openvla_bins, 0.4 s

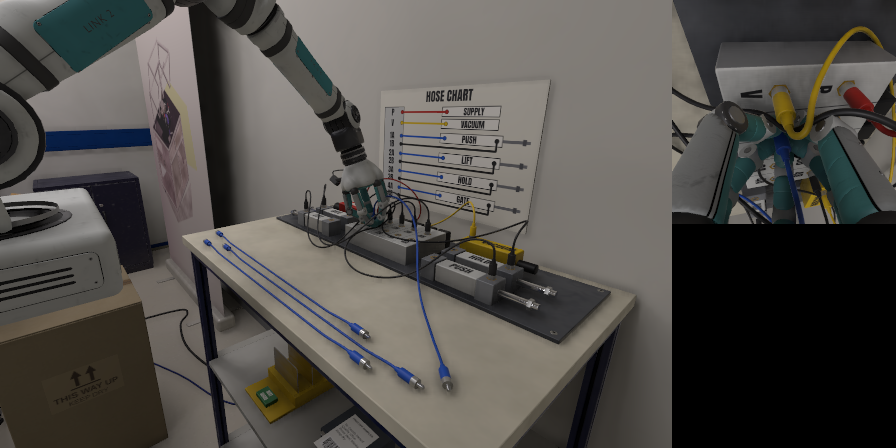R 96 -9 867, 33 92 21, 91 -26 -31, 6, tips 0 -15 143, 10 -3 145, 5 7 145, -6 8 144, -12 -1 145. Base. Camera 324, -1 -95 -30

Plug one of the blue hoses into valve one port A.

128 124 127 128 128 128 20 128 128 128 128 128 128 128 128 128 128 128 128 128 128 128 128 128 128
